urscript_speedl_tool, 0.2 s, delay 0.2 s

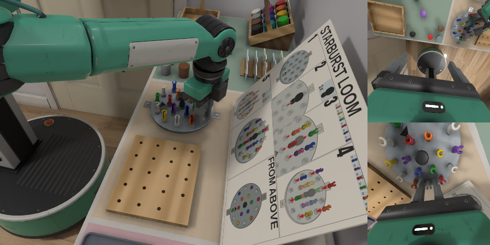R 67 470 466, 1 100 0, 65 -1 76, 22. L -44 184 739, 0 100 0, -22 0 -98, 110. Camera 1302, 3 73 68, 100 -4 0

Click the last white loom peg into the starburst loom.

speedl(in_tool([0.003, 0.001, -0.059, 0.00, 0.00, 0.00]), a=5) # right
rq_move(204) # right
speedl(in_tool([-0.002, 0.001, -0.001, 0.00, 0.00, 0.00]), a=5) # left
rq_move(0) # left
